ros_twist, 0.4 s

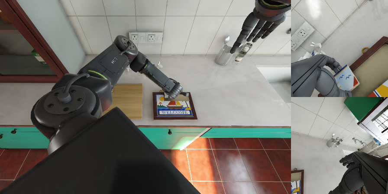R 530 93 467, 0 0 -100, 100 0 0, 81, tips 13 -10 103, 18 89 104, 3 90 105, -11 90 102, -24 88 86. L 532 279 36, 4 4 -100, -70 -71 -5, 52, tips 13 -6 104, 20 -71 105, 5 -71 105, -8 -34 52, -18 -33 47. Base. Head 46 55. Camera 105 54 656, 40 41 -82, 72 -70 0

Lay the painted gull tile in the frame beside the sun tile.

right_twist: {linear: {x: 0.000, y: 0.000, z: 0.000}, angular: {x: 0.00, y: 0.00, z: 0.00}}
right_gripper: {position: 0.081}
right_thumb: {thumb_x: 0.000, thumb_y: 0.000, thumb_z: 0.000}
right_index: {index_x: 0.000, index_y: 0.000, index_z: 0.000}
right_middle: {middle_x: 0.000, middle_y: 0.000, middle_z: 0.000}
right_ring: {ring_x: 0.000, ring_y: 0.000, ring_z: 0.000}
right_little: {little_x: 0.000, little_y: 0.000, little_z: 0.000}
left_twist: {linear: {x: -0.006, y: 0.004, z: -0.008}, angular: {x: 0.02, y: -0.02, z: -0.01}}
left_gripper: {position: 0.037}
left_thumb: {thumb_x: 0.000, thumb_y: 0.000, thumb_z: 0.000}
left_index: {index_x: 0.000, index_y: 0.000, index_z: 0.000}
left_middle: {middle_x: 0.000, middle_y: 0.000, middle_z: 0.000}
left_ring: {ring_x: 0.000, ring_y: 0.000, ring_z: 0.000}
left_little: {little_x: 0.000, little_y: 0.000, little_z: 0.000}
cmd_vel: {linear: {x: 0.000, y: 0.000}, angular: {z: 0.000}}
head: {pan: 0.00, tilt: 0.00}
